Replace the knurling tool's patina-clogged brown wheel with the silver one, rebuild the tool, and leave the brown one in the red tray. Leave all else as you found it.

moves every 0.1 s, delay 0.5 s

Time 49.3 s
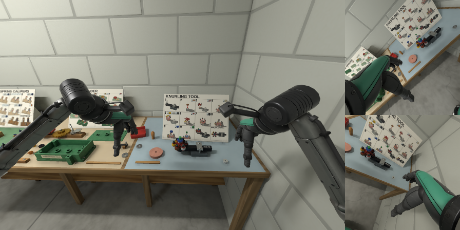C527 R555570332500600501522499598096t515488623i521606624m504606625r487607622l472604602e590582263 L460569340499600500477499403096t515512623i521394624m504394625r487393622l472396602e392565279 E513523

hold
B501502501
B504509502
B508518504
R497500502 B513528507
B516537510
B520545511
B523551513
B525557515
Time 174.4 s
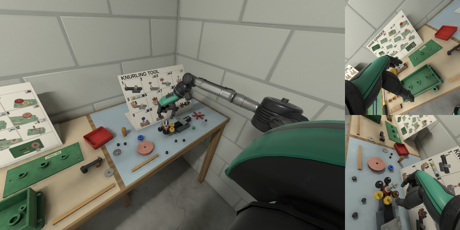C537 R496603383500600500400500498021t515521624i516572625m506543574r490540566l479539559e577553325 L387565267500600499561499421096t515512623i521394624m504394625r487393622l472396602e392561176 E462534

R502520502t500509500i499492500
R501516501t500502500i500498500
R500509500t500507499i501493499m500500499r500500499l500500499
Rt500503500i500496500m500501500r499500500l500500501
Rt500504500i500496500
Rt500499500i500499500m500500501l500500501
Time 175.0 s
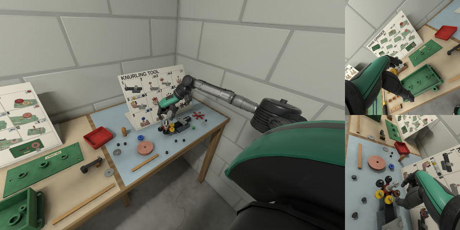C537 R496607383500600500400500498019t515523624i515571625m506543574r490540566l479539559e576555325 L387565267500600499561499421096t515512623i521394624m504394625r487393622l472396602e392561176 E462534

Rt501504499i501496499m500500499r500500499l500500498
Rm500500497r500500497
Rt500506499i500494499l501500497
Rm500500497r500500497
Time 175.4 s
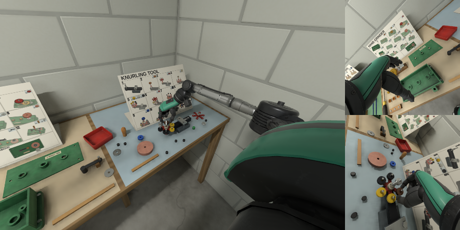C537 R497611383500600500400500498011t515528624i515565626m506544574r490540566l479539560e576556325 L387565267500600499561499421096t515512623i521394624m504394625r487393622l472396602e392561176 E462534

Rt500506499m500500497r500500497l501501497
Ri501494498m500500497
Rt501507498i501493498m500500497r500501498l500501498
Rm500500497r500501498l500501498
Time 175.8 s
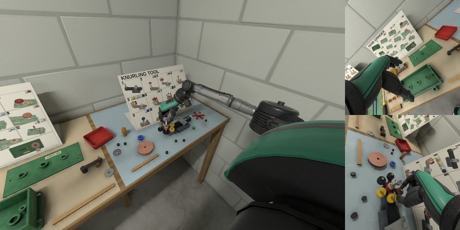C537 R497611383500600500400500498010t515529624i516565625m506544572r490540564l479539558e576556325 L387565267500600499561499421096t515512623i521394624m504394625r487393622l472396602e392561176 E462534

hold
Rm500500498r500501498
R500498500i501493498l500500499
R500494500t501507498i501492498m500501498
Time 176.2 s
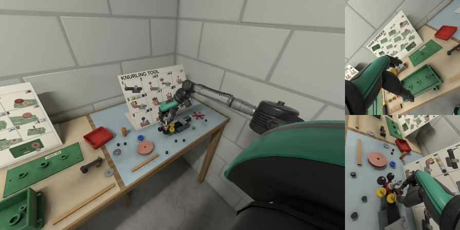C537 R497611383500600500400500498009t515529624i515564625m506544568r490540560l479540554e576556325 L387565267500600499561499421096t515512623i521394624m504394625r487393622l472396602e392561176 E462534

R500490500t501508498r500501499l500501499
R500487500r500501499
R500486499m500500499r500501498l500501499
R500487500
R501487500t501509498i502491498
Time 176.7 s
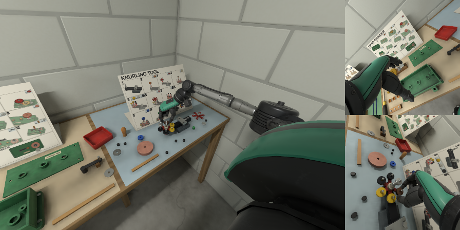C537 R497610383500600500400500498009t515530624i515564625m506544565r490541558l478541553e576556325 L387565267500600499561499421096t515512623i521394624m504394625r487393622l472396602e392561176 E462534

R500482500r500501499
R500475500
R500467500l500500499e501488503
R500462500i501490497
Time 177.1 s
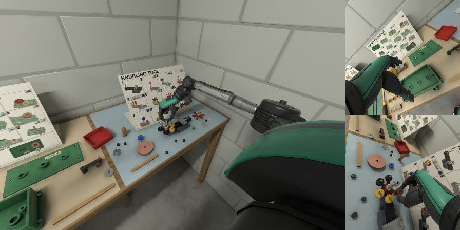C537 R497605383500600500400500498010t515530624i515564625m507545564r490542557l478542552e577554325 L387565267500600499561499421096t515512623i521394624m504394625r487393622l472396602e392561176 E462534

R500465500t501509498
R500474500t501510498
R500486500
Rt501511497i501490497
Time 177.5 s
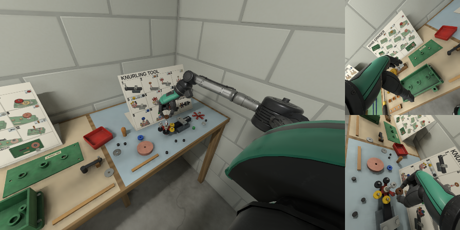C537 R497597383500600500400500498010t515530624i516564626m507545563r490543556l478542551e577551326 L387565267500600499561499421096t515512623i521394624m504394625r487393622l472396602e392561176 E462534

hold
hold
Rt501511497i502489497 B500503500
B500512500
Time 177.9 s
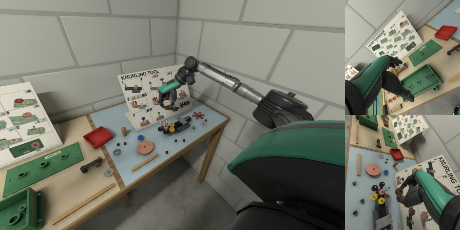C537 R497585383500600500400500499010t515530624i516564625m507545563r490543556l478542551e577548327 L387565267500600499561499421096t515512623i521394624m504394625r487393622l472396602e392561176 E462534

B500525500
R497498497 B500538500
B500547500
B500553500
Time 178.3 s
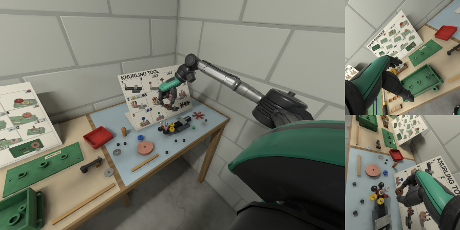C537 R497584383500600500400500498009t515530624i515564625m507545563r490543556l478542551e577548327 L387565267500600499561499421096t515512623i521394624m504394625r487393622l472396602e392561176 E462534

B500555500
B501554500
B501549500
B500540500
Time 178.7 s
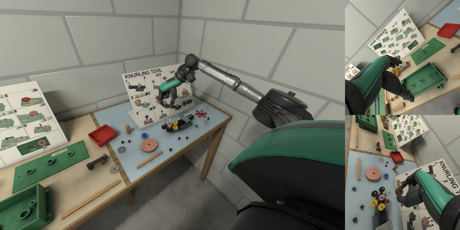C538 R496584383499600500400499499009t515530624i516564625m507545563r490543556l478542551e576548325 L387564267499600499561499421096t515512623i521394624m504394625r488393622l472396602e390561175 E462534

B500528500
B500515500
hold
hold
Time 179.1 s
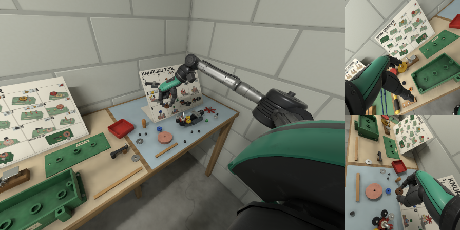C537 R497584383500600500400500498009t515530624i516564625m507545563r490543556l478542551e575548326 L387565267500600499561500421096t515512623i521394624m504394625r487393622l472396602e390561175 E462534

hold
hold
hold
R489502500501505499500
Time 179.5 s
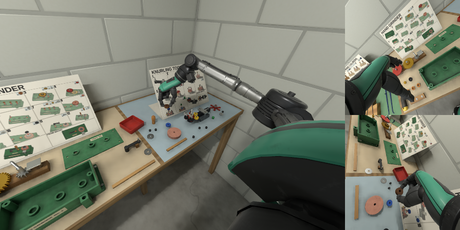C537 R497584384500600501400500498009t515530624i516564625m507545563r490543556l478542551e578548327 L387565267500600499561499421096t515512623i521394624m504394625r487393622l472396602e393561177 E462534

R481506502503510499500
R471510504504514498500
R466511504505517498500
R461511504505518498500
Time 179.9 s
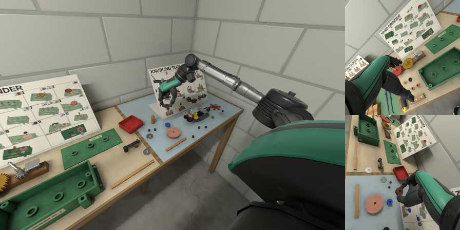C537 R497584383500600500400500499009t515530624i516564625m507545563r490543556l478542551e577548326 L387565267500600499561499421096t515512623i521394624m504394625r487393622l472396602e391561176 E462534

R461510504506519498500
R461511504506519498500
R462512504506519498500
R462511504506519498500
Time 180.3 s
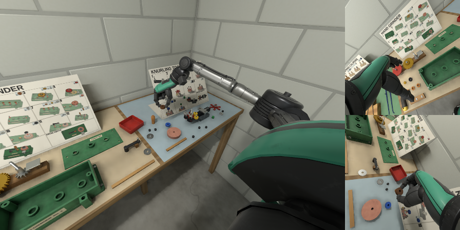C537 R488587384502600503401502513009t515530624i516564625m507545563r490543556l478542551e572550328 L387565267500600499561499421096t515512623i521394624m504394625r487393622l472396602e391561176 E462534

R461511504506519497500
R461511504506519497500
R461512504506519497500
R463513504506519498500
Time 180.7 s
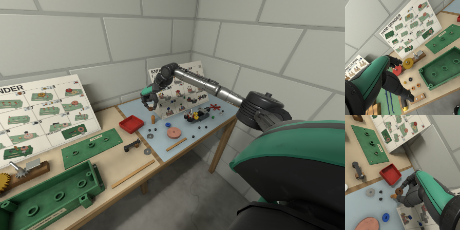C537 R473592386507599509408503539009t515530624i516564625m507545563r490543556l478542551e562553331 L387565267500600499561499421096t515512623i521394624m504394625r487393622l472396602e392561176 E462534

R467515504505517498500
R478520503504512498500
R488522501
R496517500
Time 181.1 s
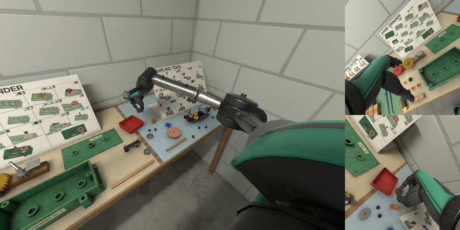C537 R457597388514598513421502562009t515530624i516564625m507545563r490543556l478542551e545556332 L387565267500600499561499421096t515512623i521394624m504394625r487393622l472396602e392561176 E462534

hold
hold
R501500500
hold
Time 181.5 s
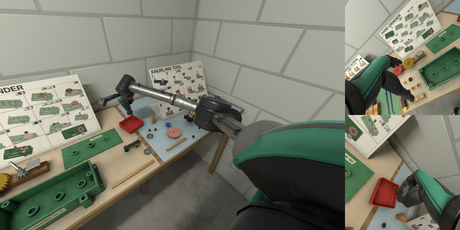C537 R446604389519597516436501576009t515530624i516564625m507545563r490543556l478542551e531558330 L387565267500600499561499421096t515512623i521394624m504394625r487393622l472396602e392561176 E462534

hold
Rt502511497
hold
hold
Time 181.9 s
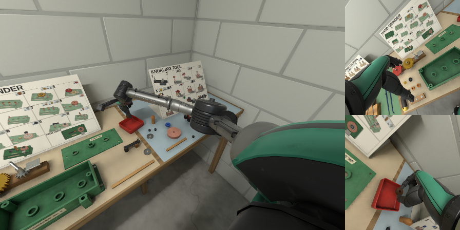C537 R445607389519597516436500577009t515530624i516564625m507545563r490543556l478542551e530559330 L387565267500600499561499421096t515512623i521394624m504394625r487393622l472396602e392561176 E462534

hold
hold
hold
hold
R501513500e500501500
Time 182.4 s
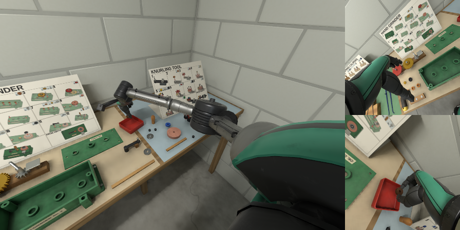C537 R445607389519597516436500577009t515530624i516564625m507545563r490543556l478542551e530559330 L387565267500600499561499421096t515512623i521394624m504394625r487393622l472396602e392561176 E462534

R502526500
R502533501500501500500
R500529500
R500522500
R500515499t501508498i501492498
Rt500503499i500497499
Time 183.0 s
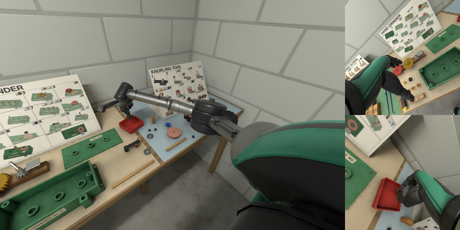C537 R445612390519597516436500577009t516530624i516564625m507545563r490543556l478542551e530560329 L387565267500600499561499421096t515512623i521394624m504394625r487393622l472396602e392561176 E462534

R500502500t500499500i500501500
Rt500499500i500501500
Rt500498500i500502500
Rt500498500i500502500
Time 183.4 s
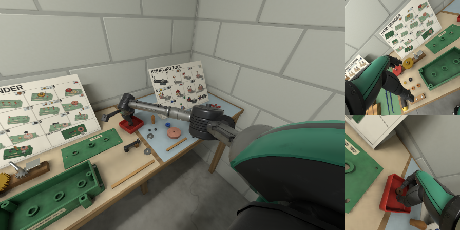C537 R446621390519597516436500577009t516530624i516564625m507545563r490543556l478542551e529563328 L387565267500600499561499421096t515512623i521394624m504394625r487393622l472396602e392561176 E462534

Rt500495500i500506500m500500502r500499501l500499501
Rt500495500m500499505r500499502l501497503
Rm500500506r500498506l500499504
Rm500500506r500499504l501498504
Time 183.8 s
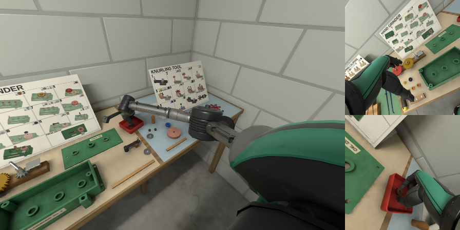C537 R445622390519597516436500577012t515528624i516566625m507545563r490543556l478542551e529564327 L387565267500600499561499421096t515512623i521394624m504394625r487393622l472396602e392561176 E462534

Ri499501500m500500505r500497504l501499505
Ri499501500m500499504r500499505
Rm500500502l500501503
Rm500500502l500500502
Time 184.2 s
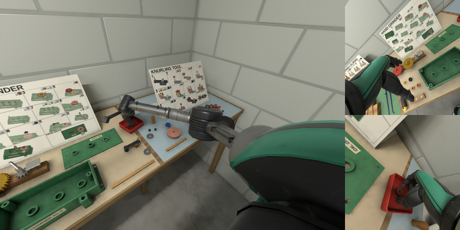C537 R445622390519597516436500577019t515523624i516571625m507544568r490542558l478540553e529564327 L387565267500600499561499421096t515512623i521394624m504394625r487393622l472396602e392561176 E462534

Ri500501500
R500497500r500500501
R500486500
R500472500
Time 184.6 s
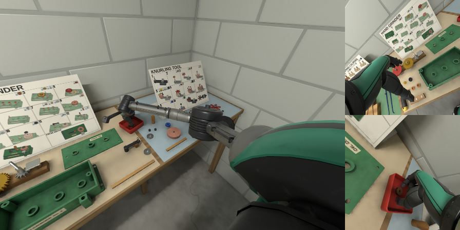C537 R445622390519597516436500577020t515522624i515571625m507544573r490540565l479539558e529564327 L387565267500600499561499421096t515512623i521394624m504394625r487393622l472396602e392561176 E462534

R500457500
R503449499t500498500i500501500
R512448499499499500500e517480509
R524454499498498501500i500501500
R538466499497497502500
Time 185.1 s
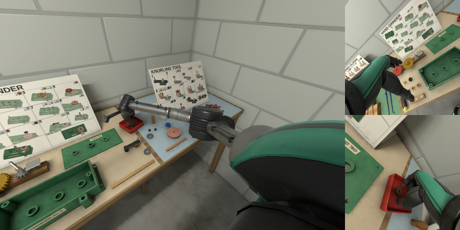C537 R445619390519597516436500577020t515522624i515572625m507544574r490540566l478539560e530562328 L387565267500600499561499421096t515512623i521394624m504394625r487393622l472396602e392561176 E462534

R549479498496496503500
R555488497496496504500
R556492497496496504500
R557494497495496503500
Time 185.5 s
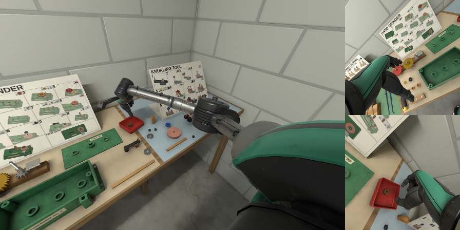C537 R449599390519597516436500577022t515521624i515573625m507544574r490540566l478539560e537555332 L387565267500600499561499421096t515512623i521394624m504394625r487393622l472396602e392561176 E462534

R556494497495496503500
R556494497496496503500
R557494497496496503500
R557493498495496504500
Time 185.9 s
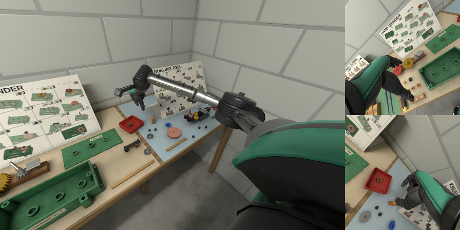C537 R465591389514598513432500573023t515521624i515573625m507544574r490540566l478539560e553554332 L387565267500600499561499421096t515512623i521394624m504394625r487393622l472396602e392561176 E462534

R557493498495496504500
R556493498496496504500
R554494497496496503500
R546495498496496503500
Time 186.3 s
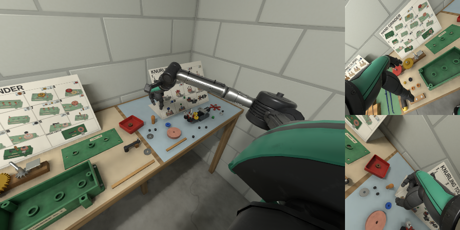C537 R490588387508599509428500569023t515521624i515573625m507544574r490540566l478539560e581548325 L387565267500600499561499421096t515512623i521394624m504394625r487393622l472396602e392561176 E462534

R535496499
R519498499499499501500
R507499500
hold
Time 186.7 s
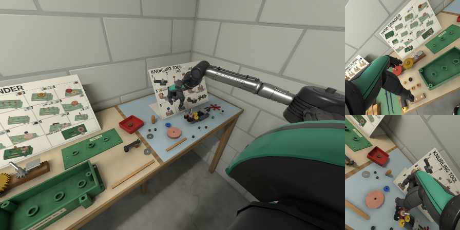C537 R510586386503600504424500565023t515521624i515573625m507544574r490540566l478539560e593540317 L387565267500600499561499421096t515512623i521394624m504394625r487393622l472396602e391561176 E462534

R500499500499500500500
hold
hold
R500500500
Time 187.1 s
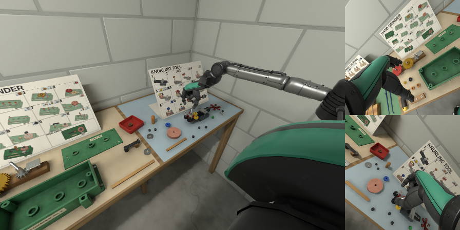C537 R525584386500600501422500563023t515521624i515573625m507544574r490540566l478539560e601532309 L387565267500600499561499421096t515512623i521394624m504394625r488393622l472396602e391561176 E462534

B500494500
B500483500
B500471500
B500461500
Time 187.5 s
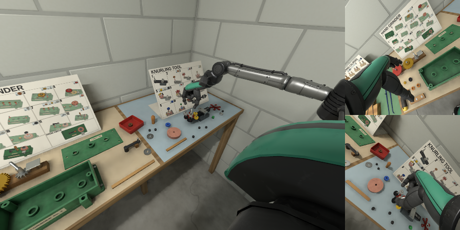C537 R525584386500600500422500562023t515521624i515573625m507544574r490540566l478539560e601532309 L387565267500600499561499421096t515512623i521394624m504394625r487393622l472396602e391561176 E462534

B499453500
B499449501
B500448501
B500449500
B499454500
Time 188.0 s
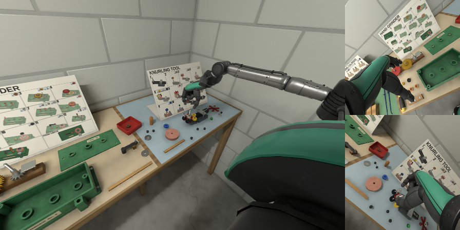C537 R525584386501600500422500562023t515521624i515573625m507544574r490540566l478539560e602532311 L387565267500600500561499421096t515512623i521394624m504394625r487393622l472396602e393561177 E462534

B499462500
B500472500
B500483500
hold
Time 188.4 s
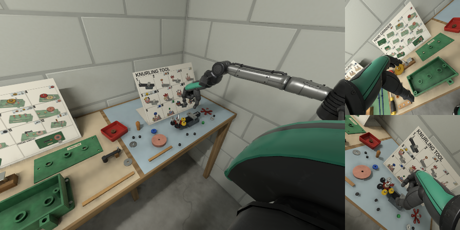C537 R525584386500600500422500562023t515521624i515573625m507544574r490540566l478539560e602532311 L387565267500600499561500421096t515512623i521394624m504394625r487393622l472396602e393561178 E462534

hold
hold
hold
hold
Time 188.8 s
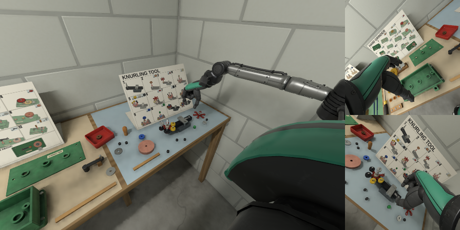C538 R525585385500600500422500562023t515521624i515573625m507544574r490540566l478539560e600532309 L387565267499600499561500421096t515512623i521394624m504394625r488393622l472396602e391561176 E462534

R512507506500501500500
R522514511500502500500
R532521516500503500500
R538525519500504500500
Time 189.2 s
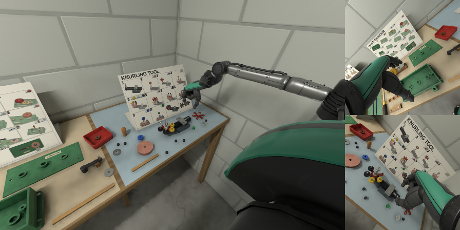C537 R525584386500600500422500562023t515521624i515573625m507544574r490540566l478539560e601532310 L387565267500600499561499421096t515512623i521394624m504394625r487393622l472396602e392561177 E462534

R542528521500505501500
R541530521500505501500
R534537517500504500500
R525542512
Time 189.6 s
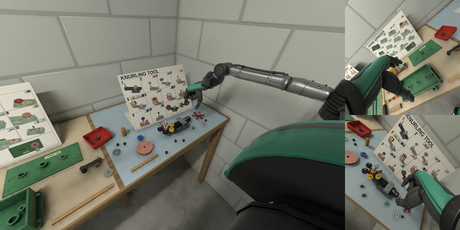C537 R529587388500600500423500563023t515521624i515573625m507544574r490540566l478539560e601531309 L387565267500600499561499421096t515512623i521394624m504394625r487393622l472396602e391561176 E462534

R514540507
R506531503501501500500
R501518500
hold
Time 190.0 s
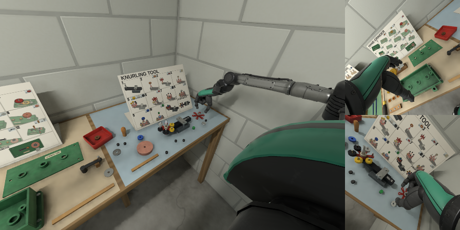C537 R547600397499600499427500569023t515521624i515573625m507544574r490540566l478539560e601533309 L387565267500600499561500421096t515512623i521394624m504394625r487393622l472396602e391561176 E462534

hold
hold
hold
R502510500
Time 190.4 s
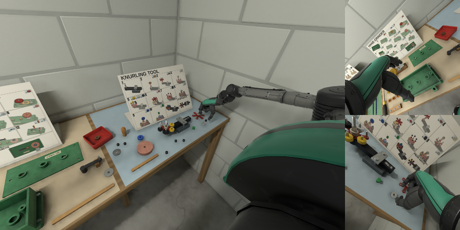C537 R552615400499600500428500570023t515521624i515573625m507544574r490540566l478539560e599537311 L387565267500600499561499421096t515512623i521394624m504394625r487393622l472396602e392561176 E462534

R503520500t500503500i500497500
R503523499t500508500i500492500
R501517500t500502500i500498500
R500510500t500506499i500494499m500500499r500500499l500501499
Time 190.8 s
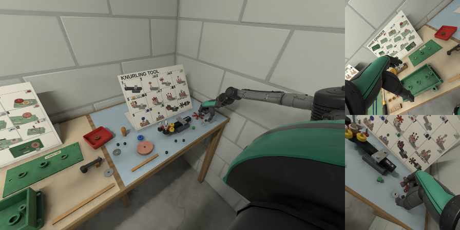C537 R552615400500600500428500570023t515521624i515573625m507544574r490540566l478539560e599537312 L387565267500600499561499421096t515512623i521394624m504394625r487393622l472396602e392561176 E462534

Rt500503500i500496500m499500500r499500500l501500500
hold
Rt500503500i500496500r500500501
Rt500504500i500500499
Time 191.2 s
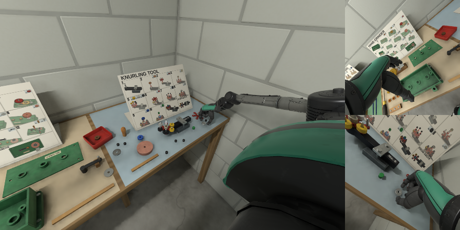C537 R553622400499600500428500570016t515525624i515568626m507544574r490540566l478539560e598539313 L387565267500600499561499421096t515512623i521394624m504394625r487393622l472396602e392561176 E462534

Rt500503499i500495499r500500499
Rt500507498i501491498m501500497r500500497l500500498
Rt501510497i502487497
Rm500500497r500500497l501500497
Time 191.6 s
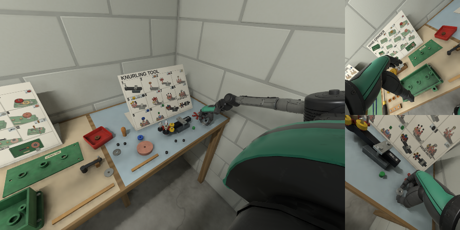C537 R553624400499600500428500570011t515529624i515566625m506544574r490540566l479539560e597540313 L387565267500600499561499421096t515512623i521394624m504394625r487393622l472396602e392561176 E462534

Rt501509498i502490498m500500497r500500497
Rt500505499i500494499m500500497r500500497l501501497
Rt500504499i500496499m500500497r500500497
Rm500500497r500501498l500501498
Rt501505499
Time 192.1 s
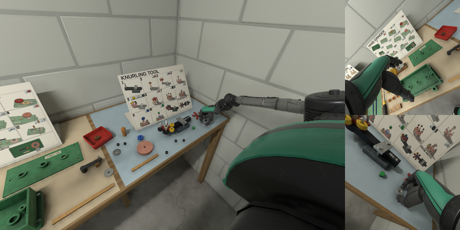C537 R553624400500600500428500570009t515529624i515564625m507544571r490540564l479539558e597540313 L387565267500600499561499421096t515512623i521394624m504394625r487393622l472396602e392561176 E462534

R500499500r500502499
R500498500
R500494500
R500484500
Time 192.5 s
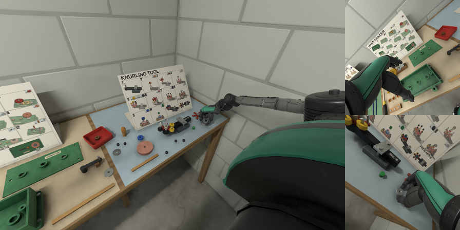C537 R553624400500600500428500570010t515528624i515564625m507544567r490540560l479540554e597540313 L387565267500600499561499421096t515512623i521394624m504394625r487393622l472396602e392561176 E462534

R500472500
R499460500
R495454499500499500500
R486459496500495500500
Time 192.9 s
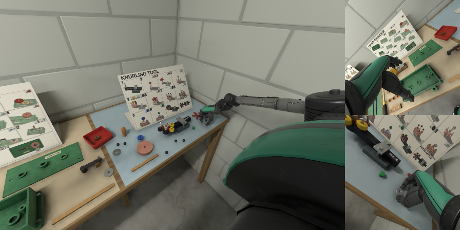C537 R553623400500600500428500570010t515529624i515564625m507544566r490542559l479540554e597540313 L387565267500600499561499421096t515512623i521394624m504394625r487393622l472396602e391561176 E462534

R476471492499490500500
R465485490499485500500
R459494489500483500500
R456499488500482500500
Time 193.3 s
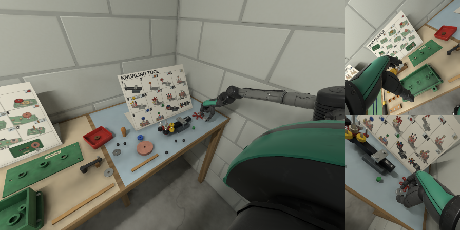C537 R552609400500600500428499570010t515529624i515564625m507544566r490542559l479540554e600534310 L387565267500600499561499421096t515512623i521394624m504394625r487393622l472396602e391561176 E462534

R456499487500482500500
R455500487500482501500
R455499487500482501500
R456500487499482500500
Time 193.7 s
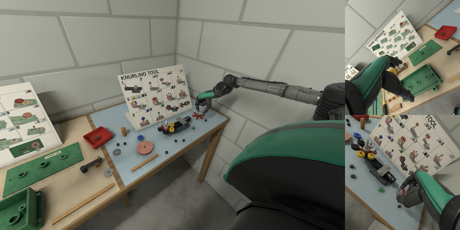C537 R539601396500600500417500555010t515529624i515564625m507544566r490542559l479540554e599536312 L387565267500600499561499421096t515512623i521394624m504394625r487393622l472396602e392561176 E462534

R456500487499482500500e477514516
R456500487500482500500
R457499488501483501500
R465501490500486501500
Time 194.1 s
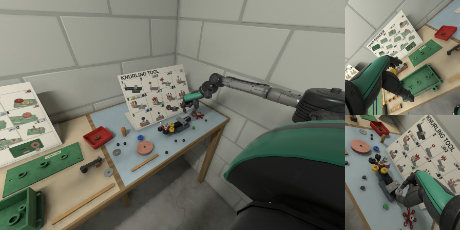C537 R521601390500600500405500532010t515529624i515564625m507544566r490542559l479540554e592542317 L387565267500600499561499421096t515512623i521394624m504394625r487393622l472396602e391561176 E462534

R476503493500491500500
R488503496500495500500
hold
hold
